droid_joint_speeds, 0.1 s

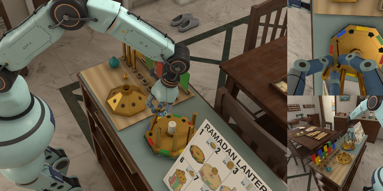R joints 34 39 81 2 68 -9, 429 -302 171, -20 11 -97, 87 -43 -23, 10, tips 0 -12 146, 12 7 146, -11 6 146. Torso joints 310. Base. Camera 29 -915 1052, 33 59 -74, 87 -50 -1

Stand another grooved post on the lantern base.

[0.00, 0.07, -0.01, 0.00, -0.06, 0.00, 1.00, 0.000, 0.000, 0.000, 0.000, 0.000, 0.000, 0.000, 0.000, 0.000, 0.000, 0.000, 0.000, 0.00]
